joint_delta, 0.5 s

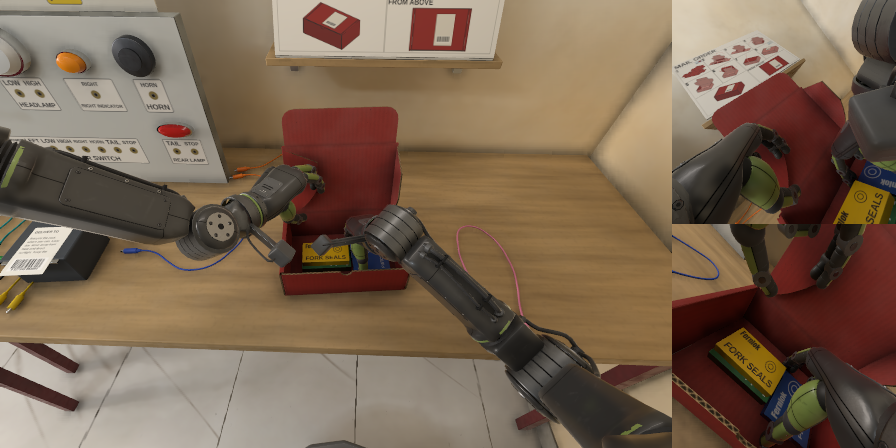R joints 30 21 -40 111 13 -89 39, 489 -95 15, 2 0 -100, 99 10 2, 92, tips 14 -9 124, 23 98 126, 6 99 124, -10 41 63, -21 39 57. L joints 112 24 -139 112 159 42 -41, 536 -3 136, 46 -37 -80, -63 50 -59, 47, tips 15 -16 124, 24 -77 126, 6 -78 126, -10 -40 66, -21 -39 59. Torso joints 398. Base. Camera 97 -8 546, 67 -7 -74, -11 -99 0

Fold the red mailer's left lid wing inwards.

R487503493486496515500498t501503501i500502499m500501501r500499501l500500500 L494499501489496493503501t500500500i500500500m501500500r500500501l500500501 B500500500
